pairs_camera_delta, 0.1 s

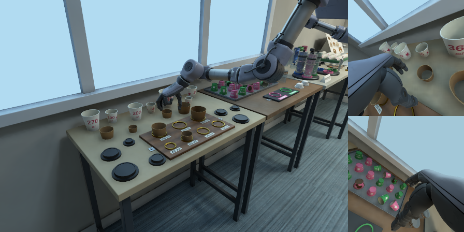R 703 -448 1460, 1 90 43, -64 -33 69, 96, tips 15 -12 123, 26 105 124, 5 106 125, -16 106 122, -40 102 103. L -18 -42 1093, 1 90 44, 100 1 -3, 74, tips 15 -2 124, 25 -91 126, 5 -91 125, -11 -40 66, -27 -37 59. Base. Camera 514, 0 -90 -44

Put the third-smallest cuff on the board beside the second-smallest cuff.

R: position x=+0 y=+0 z=+0 rotation rx=-0.1 ry=+0.0 rz=+0.1 | L: position x=-14 y=-7 z=+39 rotation rx=+0.0 ry=+1.9 rz=+1.2 grip=+1 thumb thumb_x=+0 thumb_y=+0 thumb_z=+0 index index_x=+0 index_y=+0 index_z=+0 ring ring_x=+0 ring_y=+0 ring_z=+0 little little_x=+0 little_y=+0 little_z=+0 | base forward=+0 left=+0 turn_left=+0.0
